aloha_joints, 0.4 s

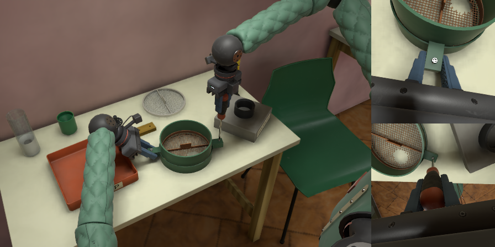R joints 119 43 -105 123 110 -83 86, 606 -107 202, 0 0 -100, -17 -99 0, 28. L joints 71 35 -70 88 118 -91 -81, 774 68 28, -49 -51 -71, -73 69 0, 26. Torso joints 518. Camera 190 665 940, 43 -59 -68, -81 -59 -1
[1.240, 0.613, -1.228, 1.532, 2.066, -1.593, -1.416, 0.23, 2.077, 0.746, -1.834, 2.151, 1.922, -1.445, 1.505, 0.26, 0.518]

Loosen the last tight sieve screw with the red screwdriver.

[1.241, 0.614, -1.228, 1.534, 2.065, -1.589, -1.411, 0.00, 2.126, 0.733, -1.902, 2.152, 1.937, -1.396, 2.077, 0.00, 0.517]
